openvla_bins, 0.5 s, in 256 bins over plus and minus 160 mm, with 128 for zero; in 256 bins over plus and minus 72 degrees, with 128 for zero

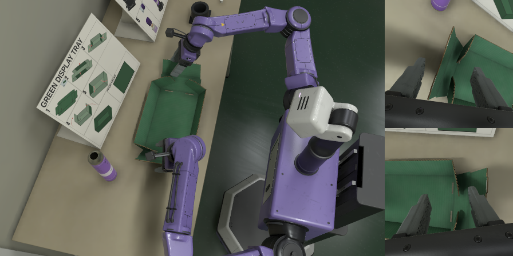R -65 -233 1280, -48 45 75, -2 -87 50, 60. L -107 99 1130, -47 18 86, 1 -98 21, 74. Base. Camera 1225, -3 -42 -91

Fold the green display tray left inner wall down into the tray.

84 190 117 131 101 75 164 154 153 129 155 112 80 227 128 128 128
